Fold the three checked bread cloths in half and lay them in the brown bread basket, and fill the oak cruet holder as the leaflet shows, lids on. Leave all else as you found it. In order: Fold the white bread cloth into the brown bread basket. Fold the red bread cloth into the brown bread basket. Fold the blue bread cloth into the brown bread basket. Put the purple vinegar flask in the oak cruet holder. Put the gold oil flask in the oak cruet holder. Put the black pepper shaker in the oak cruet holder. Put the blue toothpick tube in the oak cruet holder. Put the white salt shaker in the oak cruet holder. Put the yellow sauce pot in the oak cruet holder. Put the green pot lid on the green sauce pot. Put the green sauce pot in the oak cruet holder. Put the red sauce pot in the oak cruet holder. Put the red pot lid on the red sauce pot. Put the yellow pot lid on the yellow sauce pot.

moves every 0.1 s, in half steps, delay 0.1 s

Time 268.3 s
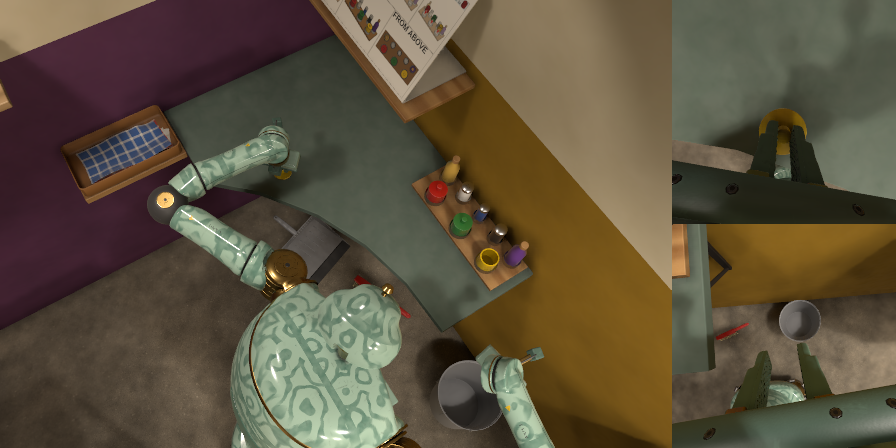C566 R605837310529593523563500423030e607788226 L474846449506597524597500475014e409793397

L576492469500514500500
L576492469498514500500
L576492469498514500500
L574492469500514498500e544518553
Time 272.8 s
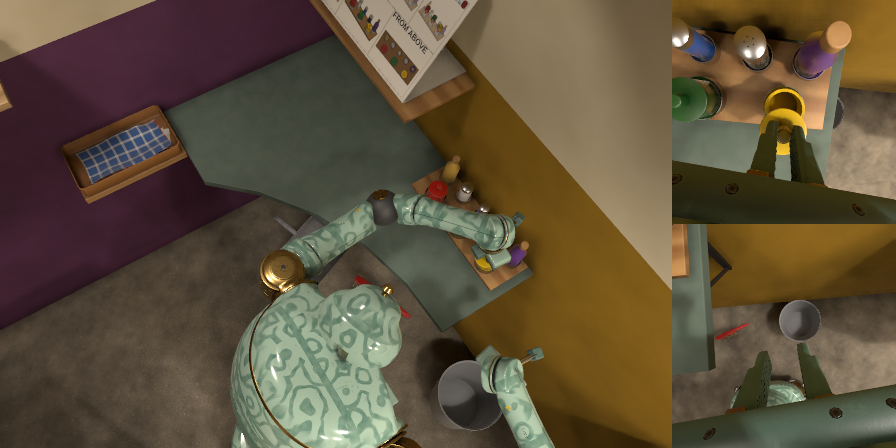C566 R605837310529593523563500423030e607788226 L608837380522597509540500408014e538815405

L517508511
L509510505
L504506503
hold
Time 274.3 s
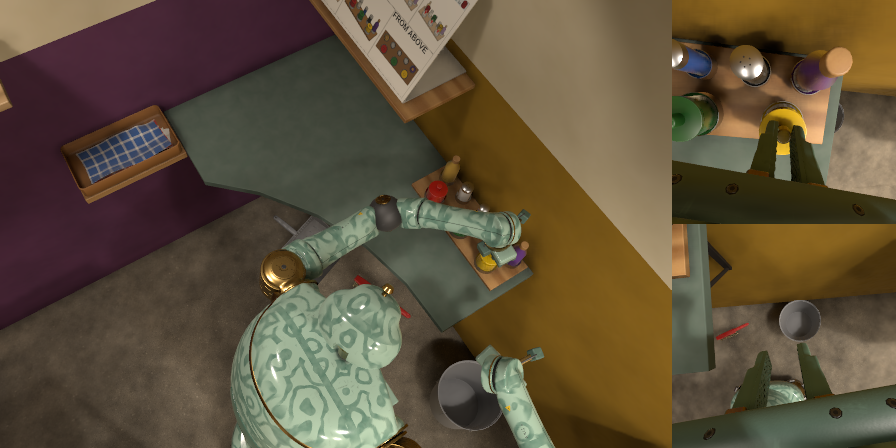C566 R605837310529593523563500423030e607788226 L612839383523597510540500408014e539817402

L498506500
L498506500
L498506500
L498504500
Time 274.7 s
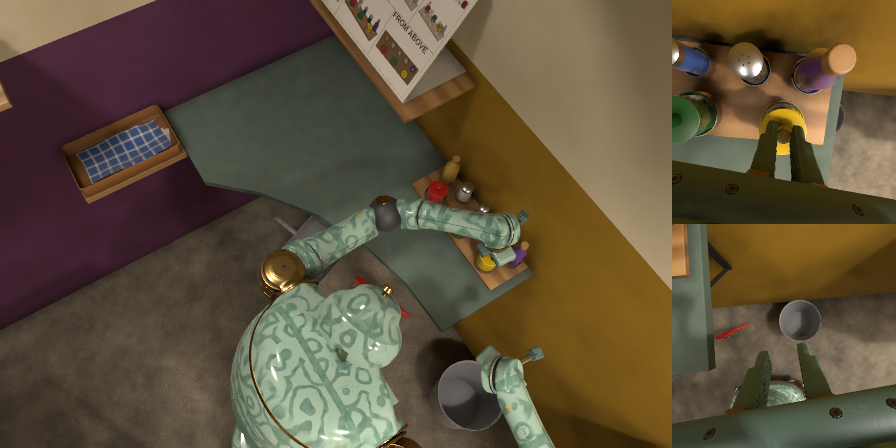C566 R605837310529593523563500423030e607788226 L612840383523597510540500408014e539818402

L500504500
L500506500
L498506500
L498504500
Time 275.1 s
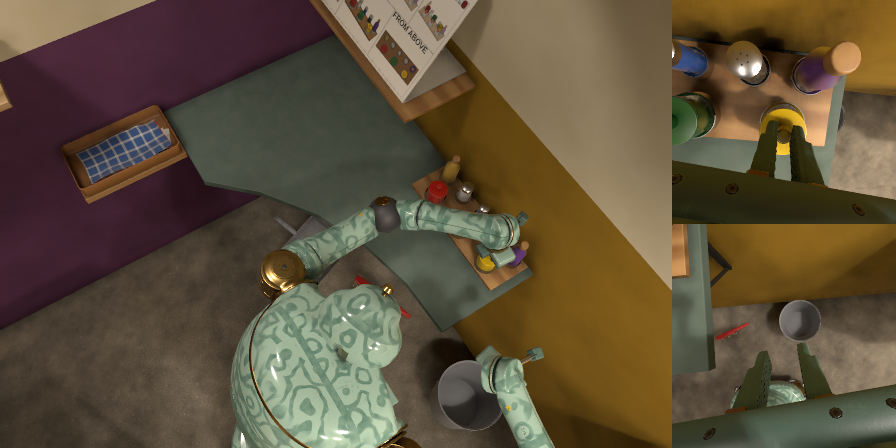C566 R605837310529593523563500423030e607788226 L612842383523597510540500408014e539819402

L498506500
L498510500500500502500
L500498500500500500500
hold
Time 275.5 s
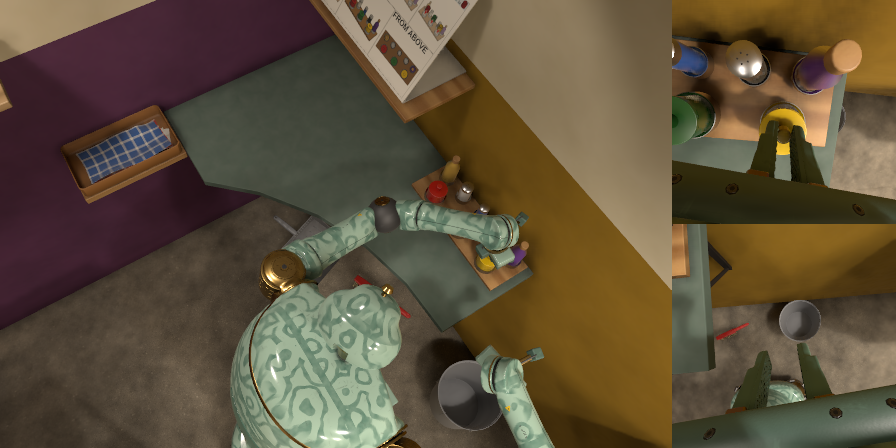C566 R605837310529593523563500423030e607788226 L612842383523597510540500408014e539819402

hold
hold
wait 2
L498500498500500502516
hold
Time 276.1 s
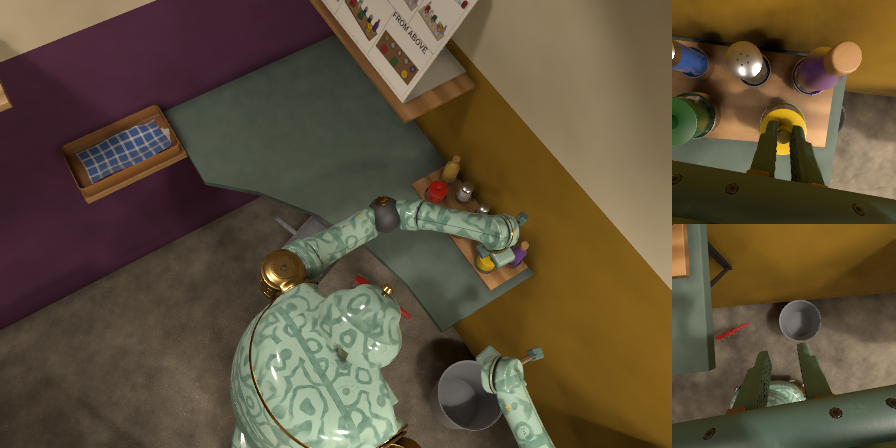C566 R605837310529593523563500423030e607788226 L612842383523597510540500408014e539819402

hold
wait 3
L498496500
L498486500
L498474502
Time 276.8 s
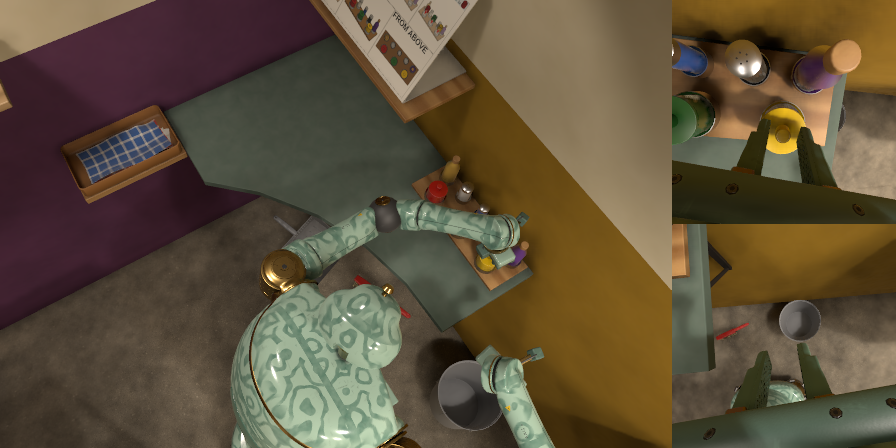C566 R605837310529593523563500423030e607788226 L612842382522597510540500408030e539819402

L494460501501500496500
L485454506503500492506
L466456513507498483500
L444468520512498476506
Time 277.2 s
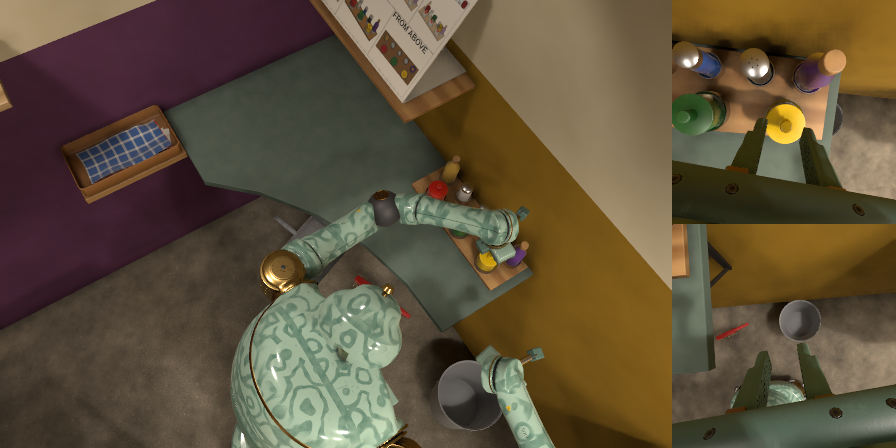C566 R605837310529593523563500423030e607788226 L611835383525596511540500408037e538814404

L432478524512498472500
L430484524515498470506
L430486524515498470500
L428488523515498470506e430530546
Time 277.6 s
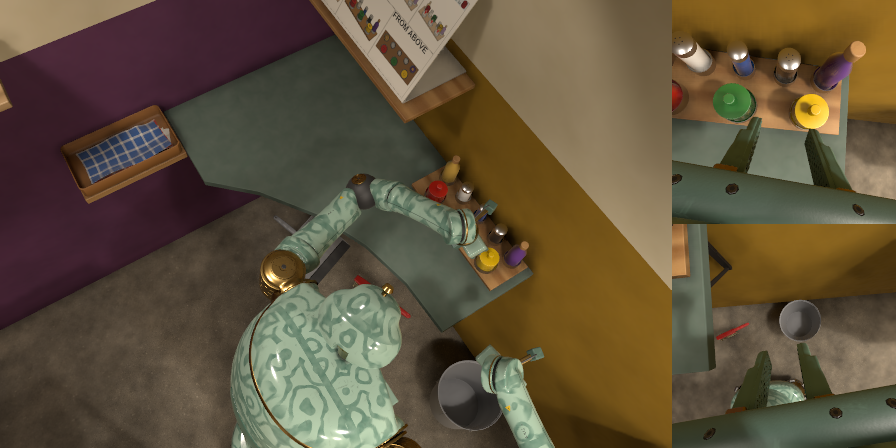C566 R605837310528593523563500423030e607788226 L596829388546586521542500409049e525816418

L427486525515498470500
L430486524515498470504
L438488521512498474500
L449490516509498479500
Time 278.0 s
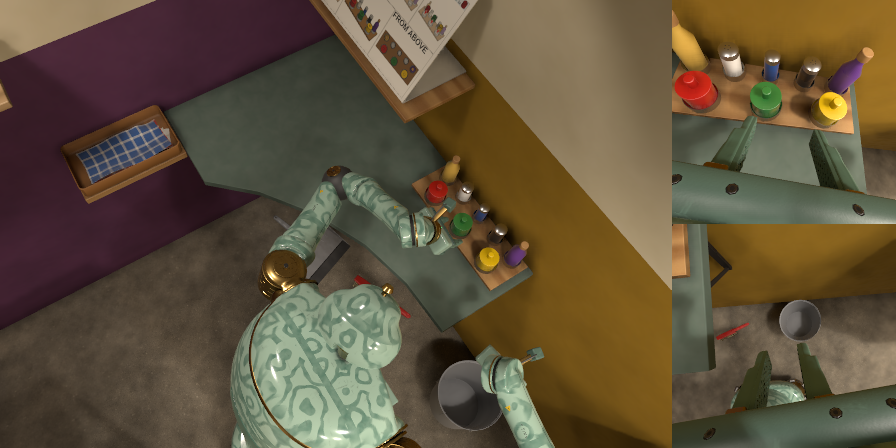C566 R605837310528593523563500423030e607788226 L581827393564571530543500410059e510822427

L462492512508498485500
L474494508506500489500
L487496504503500494500
hold
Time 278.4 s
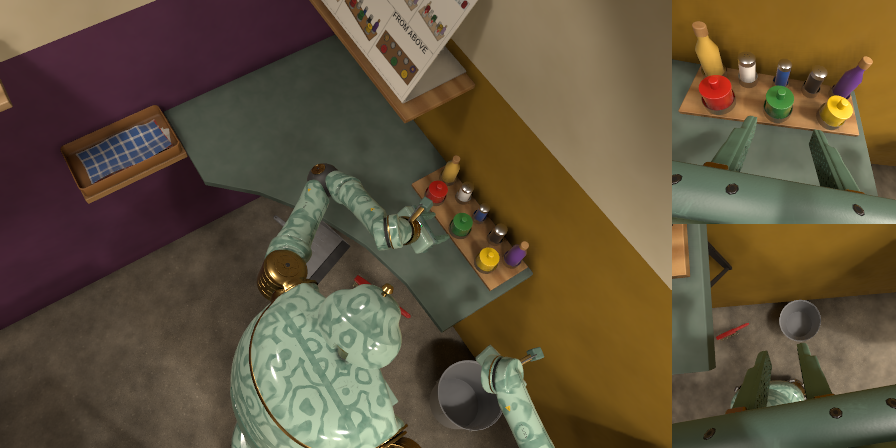C566 R605837310528593523563500423030e607788226 L574825396571562533543500410059e500825430

hold
hold
hold
hold
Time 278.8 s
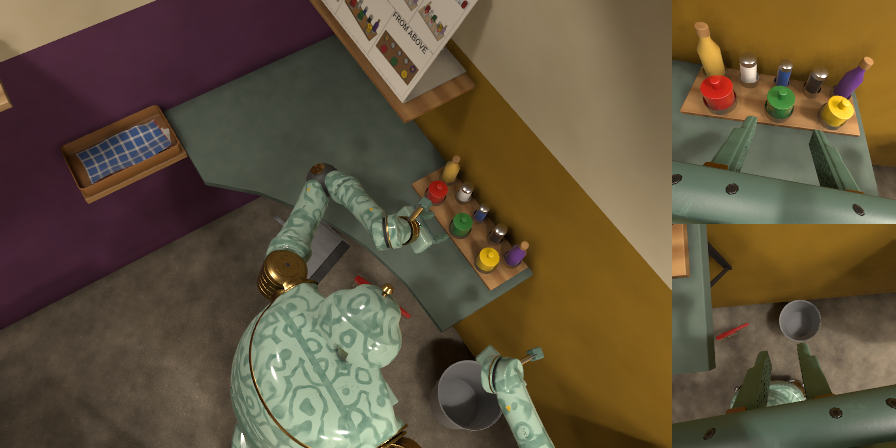C566 R605837310529593523563500423030e607788226 L574825396571562534543500410059e500825430

hold
hold
hold
hold
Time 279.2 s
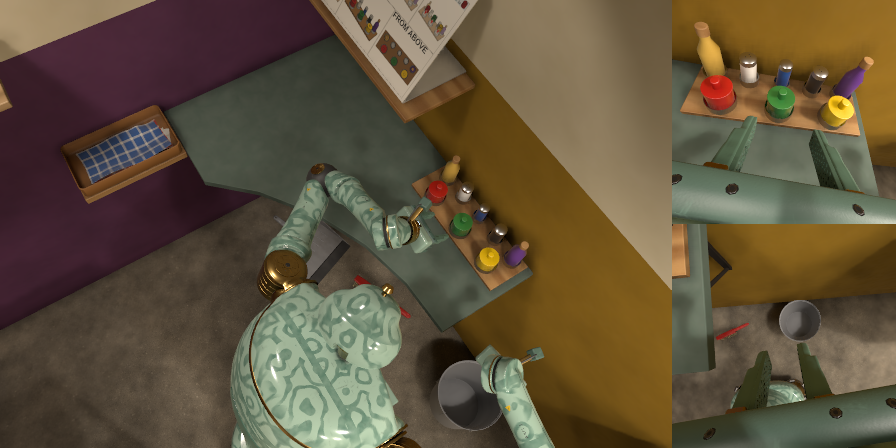C566 R605837310529593523563500423030e607788226 L574825396571562534543500410059e500825430

done
